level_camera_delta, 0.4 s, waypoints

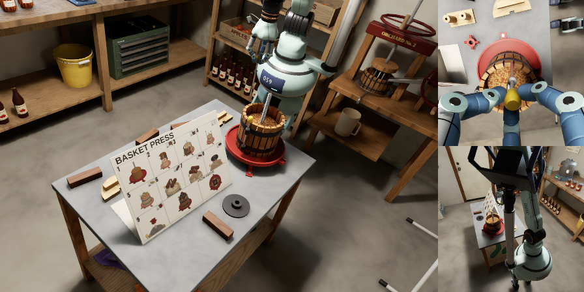R 225 492 1066, 0 100 1, 99 0 16, 12, tips 0 -13 146, 15 8 146, -9 6 145. Base. Camera 1634, 10 66 74, 99 -15 0

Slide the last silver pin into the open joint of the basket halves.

R595509498500509499488t500511495i485490492m512494493 B500500500
